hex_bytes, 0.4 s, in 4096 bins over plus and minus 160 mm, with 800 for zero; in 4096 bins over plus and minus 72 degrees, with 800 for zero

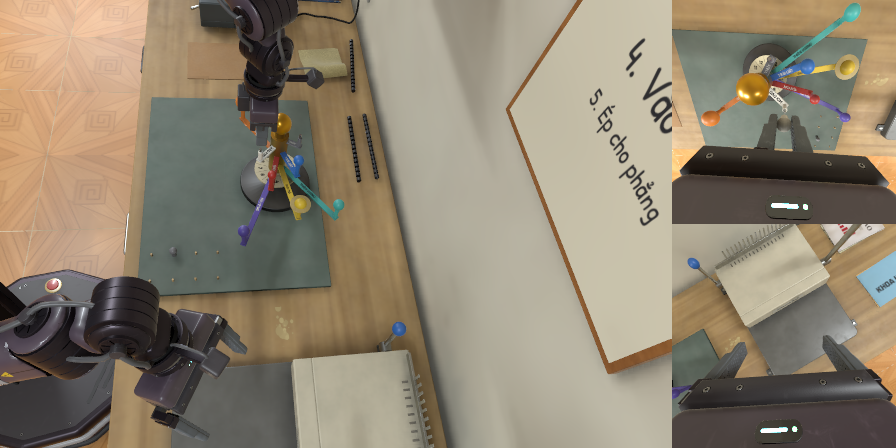R -46 703 141, 45 88 -16, -32 0 -95, 110. L -23 742 624, 0 100 0, 8 0 -100, 19. Base. Camera 984, 14 85 50, 99 -16 0

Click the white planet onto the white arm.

8008008008008008000007F480E822800800800FFF800800800
